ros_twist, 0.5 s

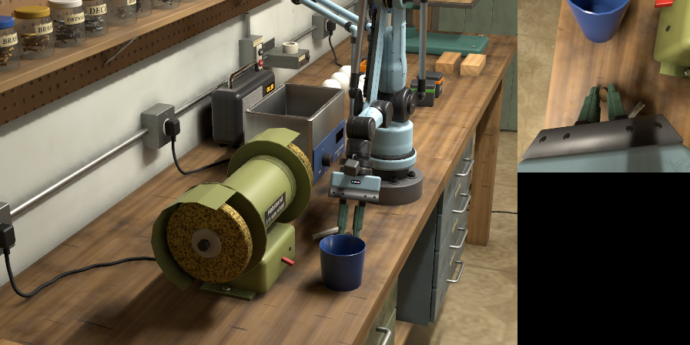R 209 208 25, 27 32 -91, 89 -44 11, 18. Camera 895 1467 747, -34 -86 -38, -93 38 -2

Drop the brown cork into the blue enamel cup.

twist: {linear: {x: -0.006, y: 0.008, z: 0.084}, angular: {x: 0.01, y: -0.06, z: 0.05}}
gripper: {position: 0.014}
